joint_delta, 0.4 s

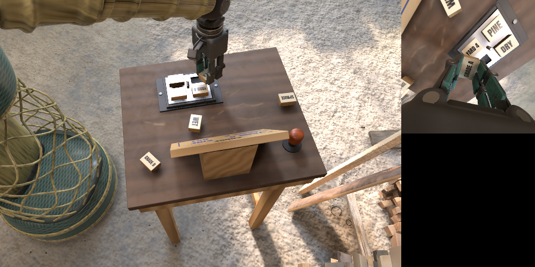R joints 122 0 47 86 -48 -58 11, 756 148 87, 0 -1 -100, -76 64 -1, 31. Torso joints 598. Base. Camera 842 -423 753, -10 48 -87, 98 18 -1

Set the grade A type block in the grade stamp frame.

R534453456534562561778490 B500500500
